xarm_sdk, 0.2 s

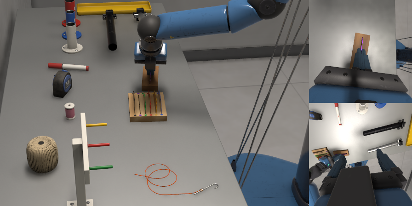R 611 -182 273, 0 0 -100, 0 -100 0, 94. L 506 7 45, -4 -50 -87, -100 9 0, 0. Camera 603 1409 854, -7 -83 -55, -100 6 2
right.set_servo_cartesian([611.3, -182.2, 273.1, 180.0, 0.0, 0.0])
right.set_gripper_position(850)
left.set_servo_cartesian([506.2, 7.1, 45.4, -179.9, -29.9, -95.2])
left.set_gripper_position(4)

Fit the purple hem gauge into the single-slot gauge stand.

right.set_servo_cartesian([611.6, -182.2, 273.0, 180.0, 0.0, 0.0])
left.set_servo_cartesian([506.6, 7.0, 43.3, -179.9, -29.9, -95.2])
left.set_gripper_position(0)
